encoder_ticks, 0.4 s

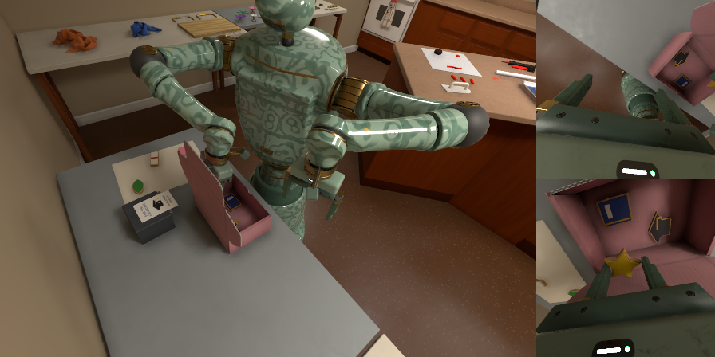R joints 111 11 -110 103 114 -89 139, 455 -13 124, 16 -7 -98, 37 93 0, 54. L joints 137 59 -119 117 141 -103 86, 430 280 247, 1 0 -100, 1 -100 0, 110. Torso joints 287. Base. Camera 835 368 755, -61 -31 -73, -52 85 8
3312,2169,802,3218,3347,1035,3635,54,3610,2714,696,3383,3647,879,3023,110,287,0,0,2048

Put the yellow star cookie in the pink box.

3236,2147,768,3181,3256,1077,3633,51,3610,2714,696,3383,3648,879,3023,110,287,0,0,2048
